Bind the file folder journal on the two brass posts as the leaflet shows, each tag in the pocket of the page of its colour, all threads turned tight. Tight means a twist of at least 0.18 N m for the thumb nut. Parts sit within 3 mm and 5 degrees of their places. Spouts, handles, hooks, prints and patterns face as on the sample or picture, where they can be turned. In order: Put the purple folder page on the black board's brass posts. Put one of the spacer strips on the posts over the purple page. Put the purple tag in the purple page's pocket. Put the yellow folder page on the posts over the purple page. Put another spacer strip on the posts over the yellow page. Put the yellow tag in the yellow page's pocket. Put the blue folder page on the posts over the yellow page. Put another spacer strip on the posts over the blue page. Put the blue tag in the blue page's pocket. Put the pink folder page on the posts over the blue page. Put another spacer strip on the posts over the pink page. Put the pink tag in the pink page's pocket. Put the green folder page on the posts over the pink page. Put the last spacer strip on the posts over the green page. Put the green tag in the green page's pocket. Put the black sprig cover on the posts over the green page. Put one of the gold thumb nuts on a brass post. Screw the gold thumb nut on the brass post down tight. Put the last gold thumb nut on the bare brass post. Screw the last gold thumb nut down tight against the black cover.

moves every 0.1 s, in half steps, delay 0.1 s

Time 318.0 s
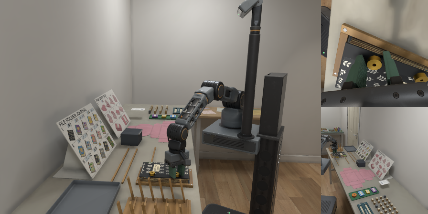C513 R519636502500600500427500432033e565550563

R500498502500390498500
R500500502500388500500
R500500500500392500500
R500500500500404500500
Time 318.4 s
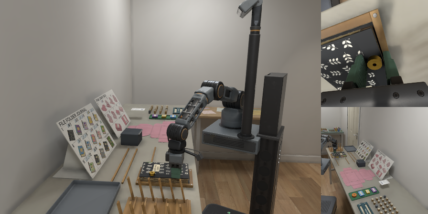C513 R519635502500600500499500400033e565550563

R500500500500420500479
R500498500500450500500
hold
hold
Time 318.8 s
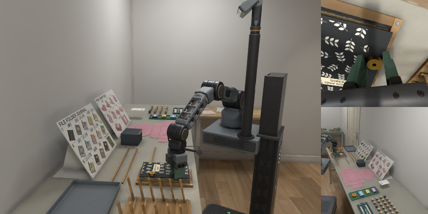C513 R519635502500600501537501407023e565550563

R500500500498500500500
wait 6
R500502500
hold
hold
R500502500500532498500
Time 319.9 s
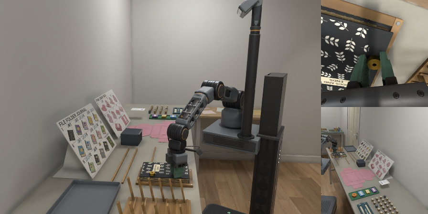C513 R519635502500600500537500407023e565550563

R500502500500564500500
R500502500500588500500
R500502500500602500500
R500502500500608500500
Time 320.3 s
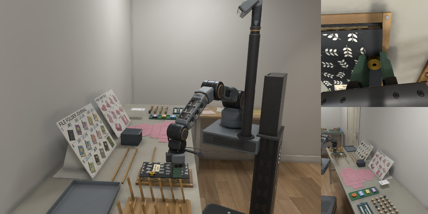C513 R519635502500600500489500401023e565550563

R500502500500608500500
R500502500500608502500
R500502500500610502500
R500502500500608500500
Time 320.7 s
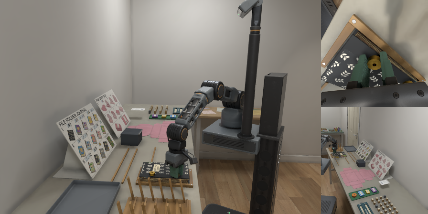C513 R519635502500600500421500439023e565550563

R500502500500608500500
R500502500500608500500
R500502500500610500500
R500502500500610502500
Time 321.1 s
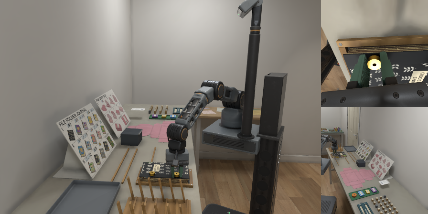C513 R519635502500600500401500514023e565550564

R500502500502608501500
R500502500502608500500
R500502500500608500500
R500502500500608502500
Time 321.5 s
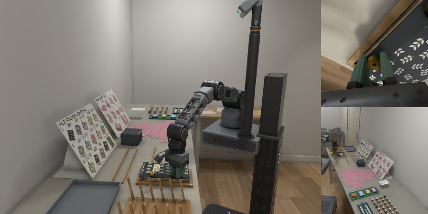C513 R519636502500600500442500581023e565550563

R500502500500604502500
R500502500500594502500
R500502500500582500500
R500502500500568500500
